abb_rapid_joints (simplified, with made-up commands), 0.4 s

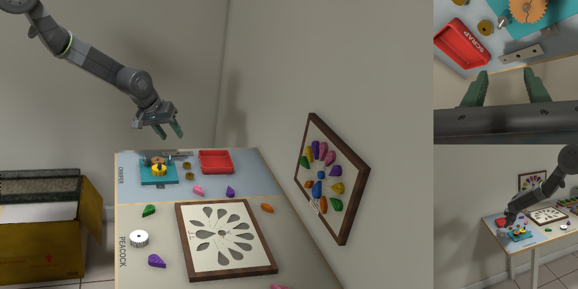R joints -42 51 74 -10 22 -26, 627 411 95, 44 32 -84, -89 29 -36, 50. Torso joints 410. Camera 771 -696 680, 0 88 -48, 99 5 10
MoveAbsJ [-42.4,50.7,74.4,-9.9,22.3,-26.3], v10, fine, tool0;
g_MoveTo 50.5;
Set_torso [410.1];

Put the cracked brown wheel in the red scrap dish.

MoveAbsJ [-41.9,49.3,76.9,-9.0,21.4,18.1], v40, fine, tool0;
